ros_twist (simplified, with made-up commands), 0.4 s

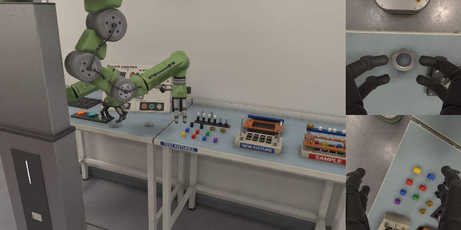R 372 -367 135, 0 0 -100, 89 46 0, 126, tips 18 -74 147, 18 74 147, -18 74 147, -18 -74 147. L 393 11 31, 0 1 -100, 0 100 1, 46, tips 19 31 131, 18 -31 130, -18 -31 131, -18 31 131. Base. Camera -806 -816 612, 87 35 -36, 38 -92 1

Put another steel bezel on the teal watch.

right_twist: {linear: {x: 0.000, y: 0.000, z: 0.000}, angular: {x: 0.00, y: 0.00, z: 0.00}}
right_gripper: {position: 0.126}
right_thumb: {thumb_x: 0.000, thumb_y: 0.000, thumb_z: 0.000}
right_index: {index_x: 0.000, index_y: 0.000, index_z: 0.000}
right_middle: {middle_x: 0.000, middle_y: 0.000, middle_z: 0.000}
right_ring: {ring_x: 0.000, ring_y: 0.000, ring_z: 0.000}
left_twist: {linear: {x: -0.001, y: 0.002, z: -0.012}, angular: {x: -0.01, y: 0.01, z: 0.00}}
left_gripper: {position: 0.046}
left_thumb: {thumb_x: 0.000, thumb_y: 0.000, thumb_z: 0.000}
left_index: {index_x: 0.000, index_y: 0.000, index_z: 0.000}
left_middle: {middle_x: 0.000, middle_y: 0.000, middle_z: 0.000}
left_ring: {ring_x: 0.000, ring_y: 0.000, ring_z: 0.000}
cmd_vel: {linear: {x: 0.000, y: 0.000}, angular: {z: 0.000}}
